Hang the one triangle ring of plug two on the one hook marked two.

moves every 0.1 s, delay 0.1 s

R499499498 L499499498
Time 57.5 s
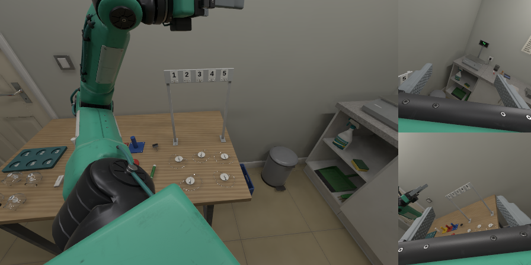C540 R614511285463506593585543531110e643580177 L518501360586507551552486416110e416565363

L500501499
L501505500498499500500
L504512502496498500500
L506518505493497500500
L509526508490495500500
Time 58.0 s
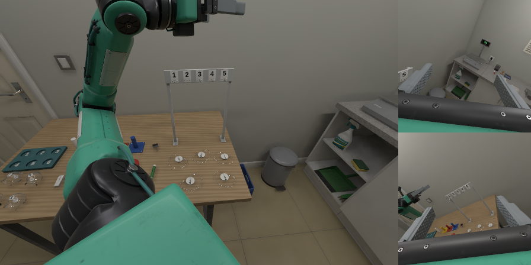C540 R614511285463506593585543531110e643580177 L520507362584511553554481418110e418568364

L512532511488494499500
L514537513486492499500
L517541514484491499500
L518542514484491499500e501499500
L518542513484490499500e503499503
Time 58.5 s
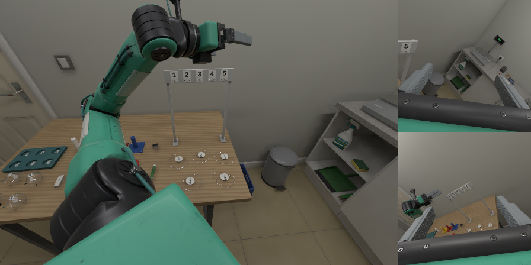C540 R614511285463506593585543531110e643580177 L528528369576525560564459435110e420572364

L518543511485489499500e512505507
L517543508485489498500e524515509
L517544505485489498500e531524510
L516545503485488498500e534528509
L514545500486487498500e535530506
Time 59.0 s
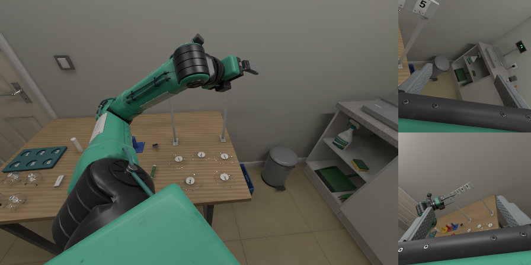C540 R614511285463506593585543531110e643580177 L537550374565540565573443461110e428577367

L512544497487487498500e532530503
L510544494487487498500
L507544492487486498500
L505542491488485498500
L503540490489485498500
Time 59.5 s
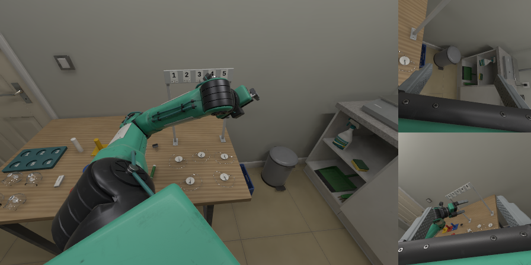C540 R613511285463506593585543531110e643580177 L543577371548555568576434500110e446595368

L501539489489485498500
L498538487489485497500
R499499499 L496536487490484497500e511513496
L495533487491484498500e507502501
L494531488491484498500e506497502
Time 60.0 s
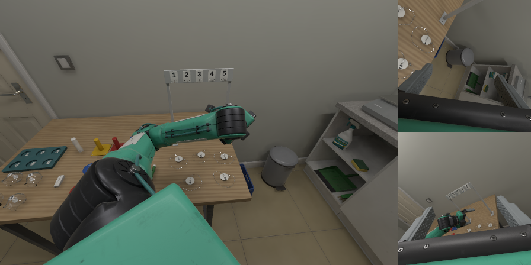C540 R614511285463506593585543531110e643580177 L542598365531567568567434535110e453604366

L494530487491484498500e503486507
L493529488492483498500e503473513
L494528490493482498470e506471514
L495527492493482498500e509475511
L497526494493483498500e511481508
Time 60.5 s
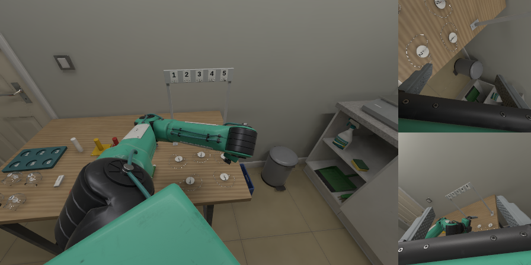C540 R614511285463506593585543531110e643580177 L539615360512576564548439563110e455592371

L499526495494482498500e514486507
L500526496495482498500e517492504
L501525497496482498500e517495503
L502525498496482499500e517498502
L502525498496482499500e518501500
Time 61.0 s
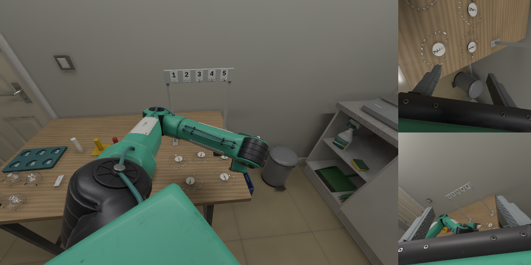C540 R613511285463506593585543531110e643580177 L539630358492581558521445581080e464588373

L501524498497482499500e517503499
L500523498498481500500e517502500
L500522497499481500500e518502499
L501521497499482500500e516504498
L500520498499484500500e513506497
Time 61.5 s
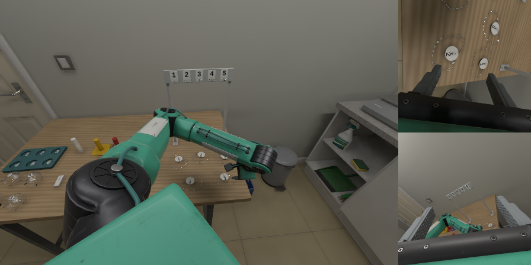C540 R613511285463506593585543531110e643580177 L540643357473583549491448585080e472590373

L500517498500486500500e512504498
L500514498500489500500e511498500
L500509498499492499500e509495501
L500505499499495499500e506495501
L499502499500498500500e504496501
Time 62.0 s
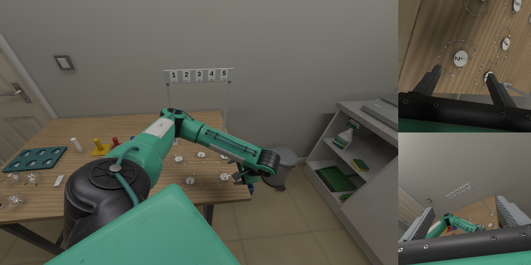C540 R613511285463506593585543531110e643580177 L540650357464584542475448582080e477589373

hold
hold
hold
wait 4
L499504504496499496460e493494502
L500510508492499492460e484488505
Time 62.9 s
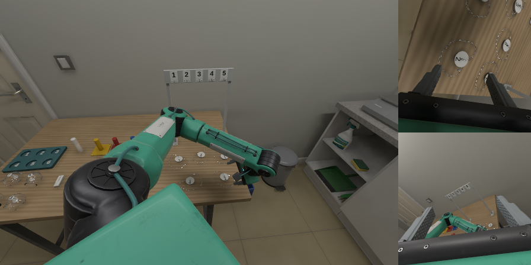C540 R613511285463506593585543531110e643580177 L540651357465585540473451583072e475587373

L500515511489499489460e477491504
L500517512487499488480
L501517513486499488500
L501517513486499487500e470506497
L501517512486499487500
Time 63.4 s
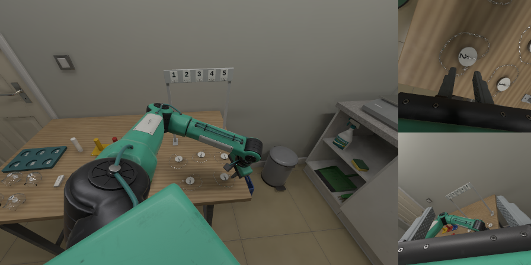C540 R613511285463506593585543531110e643580177 L541659363482596519464475590030e464585374

L500518510487499488500
L501517507490499490500
L500515503493499493500
L499508500497500496500
L500502499499500498500
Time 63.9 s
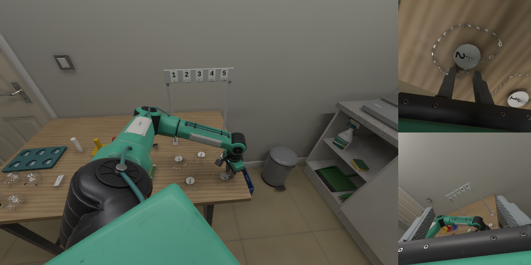C540 R613511285463506593585543531110e643580177 L541668368499600500460499592030e453587372

hold
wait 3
L500499498
hold
hold
hold
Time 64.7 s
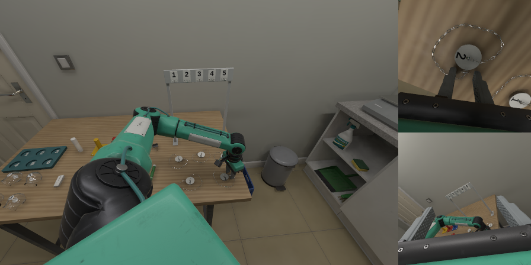C540 R613511285463506593585543531110e643580177 L542669367500600500460500592030e452587372

L499499499500498500500
L498500500500496500500
L499501500500496500500
L499502500
L500502500
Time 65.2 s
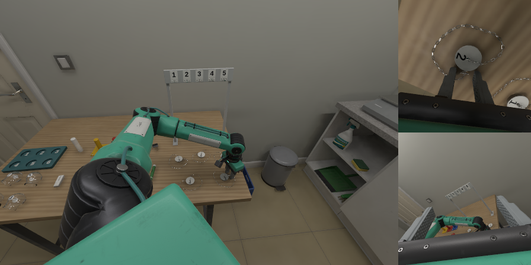C540 R613511285463506593585543531110e643580177 L541669367500600500456500590030e452588372

L500502499
hold
hold
L500501499500500500497
hold
L499501500501500500497
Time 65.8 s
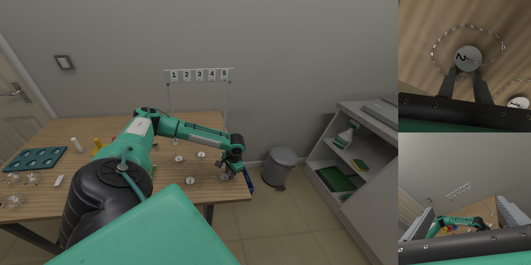C540 R614511285463506593585543531110e643580177 L542670368500600499456501590027e452588372

hold
L499501500500500500497
hold
L499501500501500500497
hold
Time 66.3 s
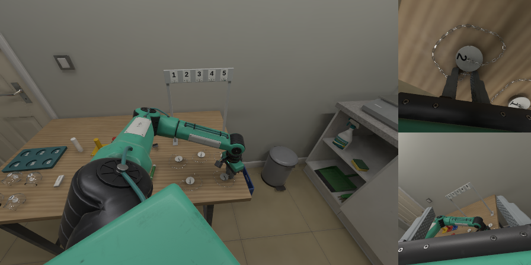C540 R614511285463506593585543531110e643580177 L541670368500600499456501590019e452588372

L499501500500500500497
hold
L499501500501500500497
hold
hold
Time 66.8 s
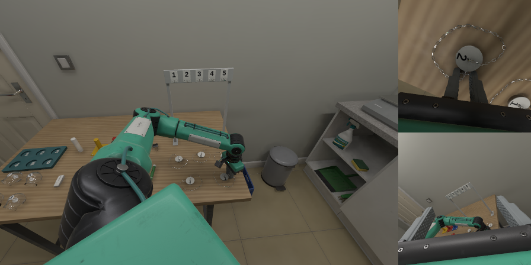C540 R613511285463506593585543531110e643580177 L542670368501600500456500590017e452588372

L499499500500500501497
L499497500
L498491499500501501500
L497485498499502502500
L496481497499503503500
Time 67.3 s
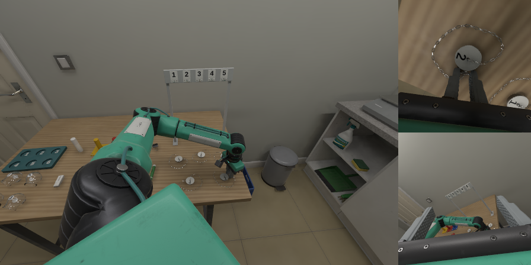C540 R613511285463506593585543531110e643580177 L541668367499600500456500590017e452587372

L496478497499504504500
L496473497499505506500
L496469497498506507500e509489504
L495466497498507508500e511486505
L494462496498509509500
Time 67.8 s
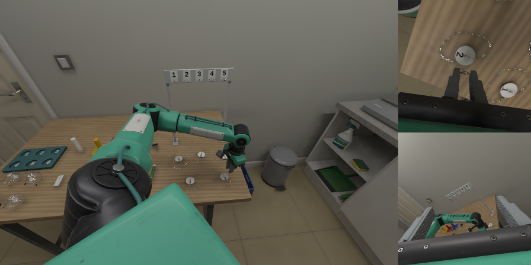C540 R613511285463506593585543531110e643580177 L539654366489599497466499594017e454581374

L494458496498510511500
L494454496497510512500
L495452496497511512500e521480505
L495452497498512512500e521467506
L496450497499513512500e523460505
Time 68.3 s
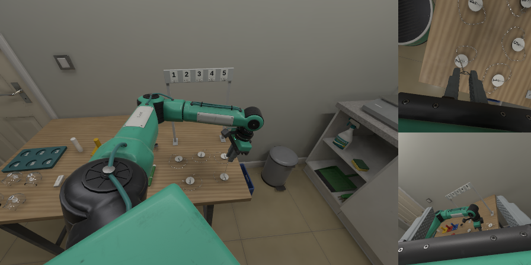C540 R613511285463506593585543531110e643580177 L536632365470595497483498599017e460574376

L496450497499514511500e520456504
L497450498499514509500e519454500
L497449498500514508500e515454498
L497449498500514507500e513452495
L497449498500514506500e510448492
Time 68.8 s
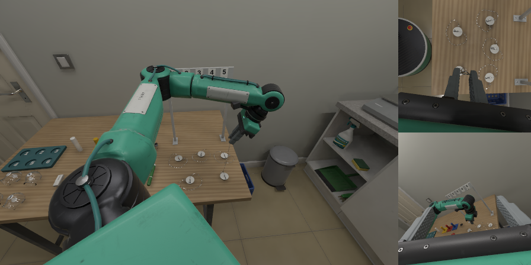C540 R613510285463506593585543531110e643580177 L535603364453588507513498599017e469544376

L496451500500515504500e504450489
L495453503500516503500e499452487
L492457506500516502500e493460487
L490462509500516501500e488468488
L487467512501516501500e483477490
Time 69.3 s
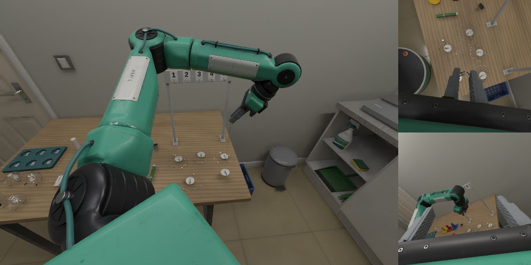C540 R613511285463506593585543531110e643580177 L532578367452585522541500591017e465521370

L485470515501517501500e479484492
L482475518501517501500e475491494
L479479522501518501500e471499496
L476485524501518501500e467507498
L475489526501518501500e465513499
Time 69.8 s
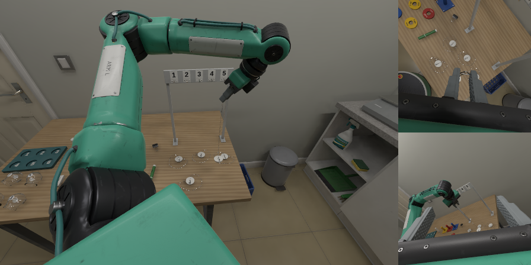C540 R613511285463506593585543531110e643580177 L523564377461584537569500572017e449518367

L473492530501518501500e462519499
L471495531501518501500e461525498
L470497531501518500500e461528496
L471497530501518500500e462529494
L473497528501516501500
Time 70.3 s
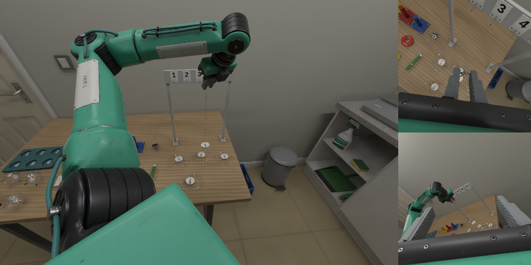C540 R614511285463506593585543531110e643580177 L508561394476584550589499545017e427532365

L476498525501515501500
L479498522502513501500
L481498519501512501500
L484497516501510500500
L486497513501508500500
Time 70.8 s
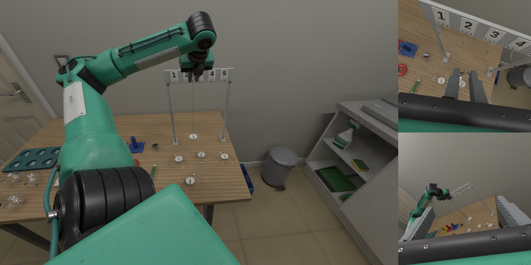C540 R614511285463506593585543531110e643580177 L496561408489583555598500520017e415547361

L489498510501507501500
L492499507501506501500
L494498504
L496498502500502500500
hold
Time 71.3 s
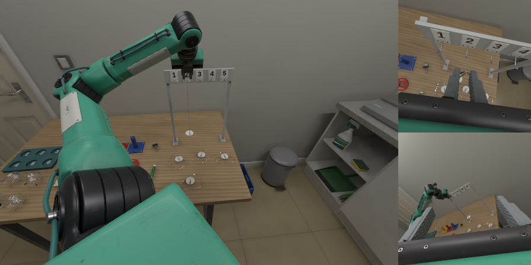C540 R614511285463506593585543531110e643580177 L492560413494582557600500510017e412552360

hold
hold
hold
hold
L500498498
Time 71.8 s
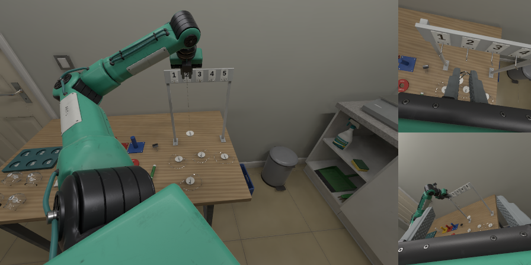C540 R614511285463506593585543531110e643580177 L492560413495582557600500509017e412552360

hold
hold
hold
hold
hold
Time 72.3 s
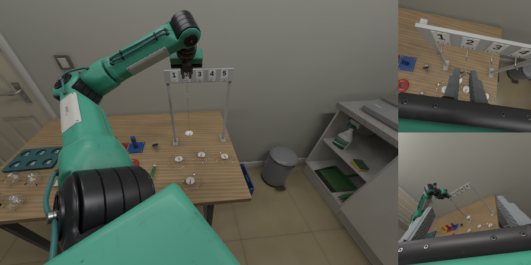C540 R614511285463506593585543531110e643580177 L492560413495582557600500509017e412552360

hold
hold
hold
hold
L500499499
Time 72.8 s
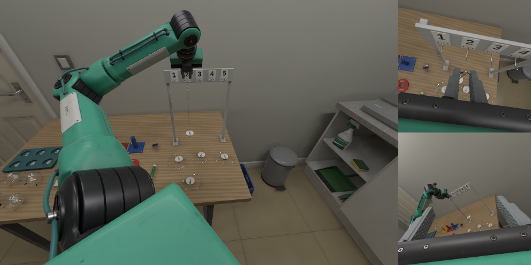C540 R614511285463506593585543531110e643580177 L492560413495582557600500509017e412552360

L500505502
L499511507
L499514509
L499514510
L499512509
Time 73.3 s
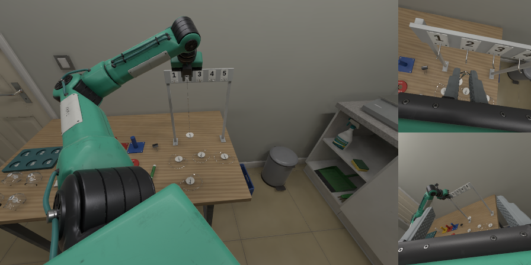C540 R614511285463506593585543531110e643580177 L492565417495582557600500509017e411554360

L499510507
L500506505
L500503504
L500502503
L499502502
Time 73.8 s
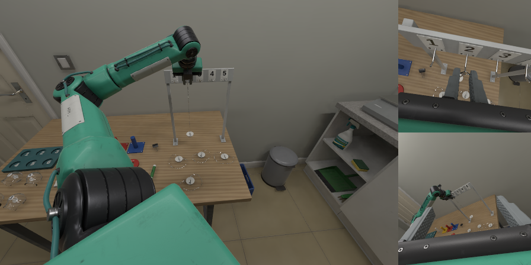C540 R614511285463506593585543531110e643580177 L491570421495582557600500509017e411555360

L499502502
L499503503
L500503503
L500502502
hold
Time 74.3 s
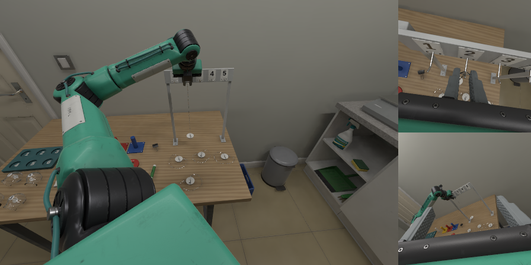C540 R614511285463506593585543531110e643580177 L491572423495582557600500509017e411555360

L499499499
hold
hold
hold
hold
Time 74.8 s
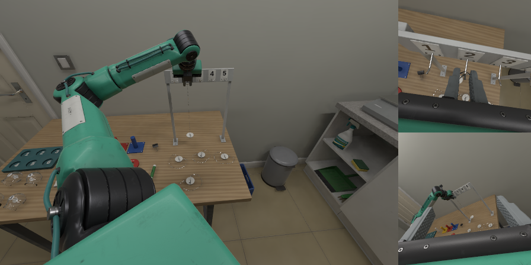C540 R614511285463506593585543531110e643580177 L491573424495582557600500509017e411555360

hold
hold
hold
hold
hold
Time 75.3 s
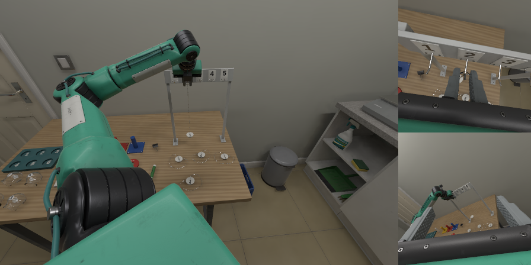C540 R614511285463506593585543531110e643580177 L491573424495582557600500509017e411555360

hold
hold
hold
hold
hold
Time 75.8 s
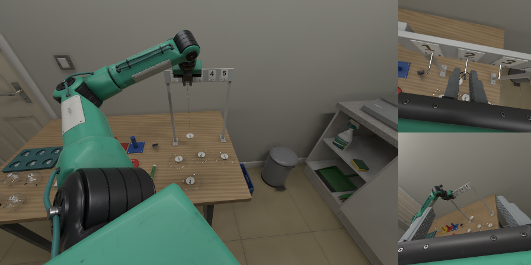C540 R614511285463506593585543531110e643580177 L491573424495582557600500509017e411555360

hold
hold
hold
hold
L500499498500500500523
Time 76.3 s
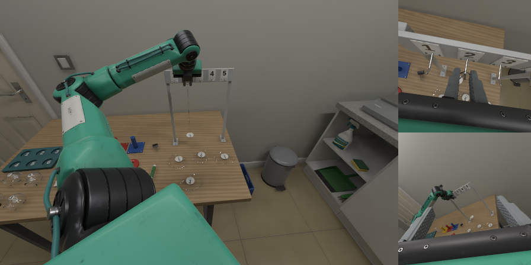C540 R614511285463506593585543531110e643580177 L491573424495582557600500509017e411555360

hold
hold
hold
L500496496501500500500
L500489490502500500500
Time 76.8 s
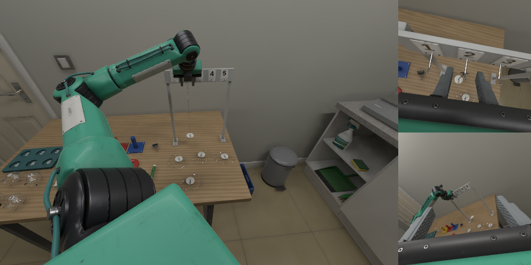C540 R614511285463506593585543531110e643580177 L491573423495582557600500509040e411555360

L501481482503500500500
L501474475504500500500
L502470471505500500530
L502470471504499500500
L502473474504499501500
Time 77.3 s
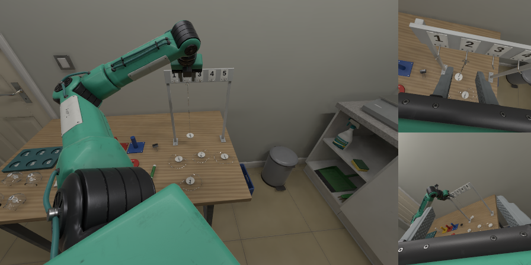C540 R614511285463506593585543531110e643580177 L492561412495578563600499509055e411554360

L501480481503500501500
L500487487
hold
L500498498
hold
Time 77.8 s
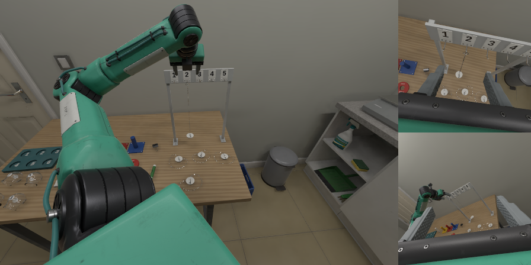C540 R614511285463506593585543531110e643580177 L493553406494576565600500509070e412551360

L500499498501500500500
hold
hold
hold
hold
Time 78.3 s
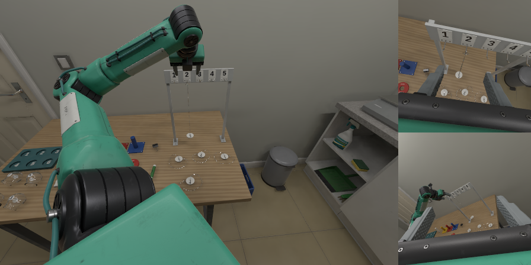C540 R614511285463506593585543531110e643580177 L493553405494575566600500509070e412552360

hold
hold
hold
hold
hold
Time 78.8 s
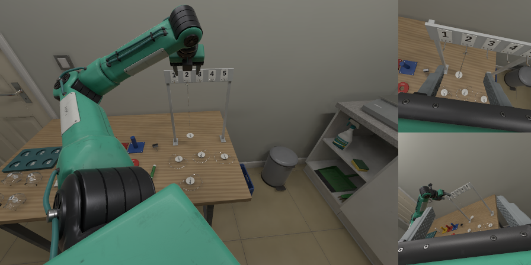C540 R614511285463506593585543531110e643580177 L493554405494575566600500509070e412552360

hold
